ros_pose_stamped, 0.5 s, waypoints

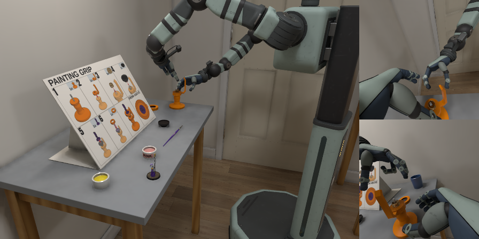R 526 141 875, -25 87 -42, 96 27 -1, 48, tips 13 9 105, 18 70 106, 3 70 105, -10 70 102. L 527 214 949, -33 -39 -86, -76 65 0, 81, tips 13 11 103, 20 -89 104, 5 -87 105, -9 -34 55. Base. Camera -244 1151 1258, 57 -72 -40, -78 -62 0
right_pose: {position: {x: 0.5262, y: 0.1410, z: 0.8753}, orientation: {x: -0.511, y: -0.672, z: -0.320, w: 0.430}}
right_gripper: {position: 0.0478}
right_thumb: {thumb_x: 0.0125, thumb_y: 0.0093, thumb_z: 0.1046}
right_index: {index_x: 0.0176, index_y: 0.0697, index_z: 0.1055}
right_middle: {middle_x: 0.0034, middle_y: 0.0697, middle_z: 0.1053}
right_ring: {ring_x: -0.0104, ring_y: 0.0701, ring_z: 0.1022}
left_pose: {position: {x: 0.5271, y: 0.2141, z: 0.9490}, orientation: {x: 0.402, y: -0.877, z: 0.111, w: 0.239}}
left_gripper: {position: 0.0806}
left_thumb: {thumb_x: 0.0129, thumb_y: 0.0110, thumb_z: 0.1030}
left_index: {index_x: 0.0202, index_y: -0.0890, index_z: 0.1042}
left_middle: {middle_x: 0.0051, middle_y: -0.0872, middle_z: 0.1054}
left_ring: {ring_x: -0.0086, ring_y: -0.0338, ring_z: 0.0554}
base: {forward: 0.0000, left: 0.0000, turn_left: 0.000}

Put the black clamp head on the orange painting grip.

right_pose: {position: {x: 0.5301, y: 0.1607, z: 0.8659}, orientation: {x: -0.511, y: -0.671, z: -0.324, w: 0.429}}
right_gripper: {position: 0.0481}
right_thumb: {thumb_x: 0.0127, thumb_y: 0.0094, thumb_z: 0.1046}
right_index: {index_x: 0.0176, index_y: 0.0701, index_z: 0.1055}
right_middle: {middle_x: 0.0034, middle_y: 0.0695, middle_z: 0.1053}
right_ring: {ring_x: -0.0104, ring_y: 0.0705, ring_z: 0.1022}
left_pose: {position: {x: 0.5117, y: 0.2477, z: 0.9381}, orientation: {x: 0.405, y: -0.876, z: 0.112, w: 0.237}}
left_gripper: {position: 0.0669}
left_thumb: {thumb_x: 0.0128, thumb_y: 0.0000, thumb_z: 0.1044}
left_index: {index_x: 0.0202, index_y: -0.0789, index_z: 0.1051}
left_middle: {middle_x: 0.0051, middle_y: -0.0785, middle_z: 0.1050}
left_ring: {ring_x: -0.0086, ring_y: -0.0339, ring_z: 0.0549}
base: {forward: 0.0005, left: 0.0006, turn_left: 0.001}
